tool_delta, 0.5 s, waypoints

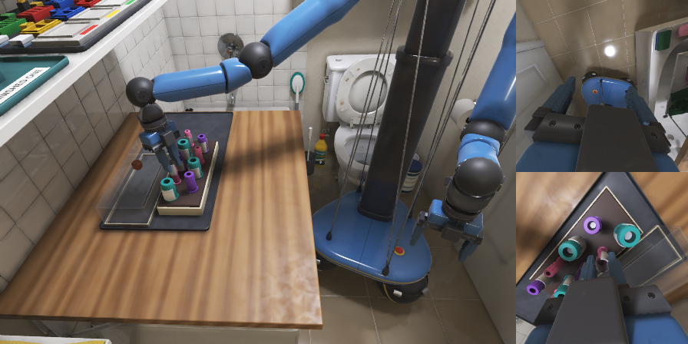R -278 566 696, 14 99 -10, -60 0 -80, 25. L 401 628 432, 0 100 0, -89 0 46, 94. Camera 683, -3 66 75, 100 4 0

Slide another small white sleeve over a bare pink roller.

R494500537500500500515 L500500500500500500500
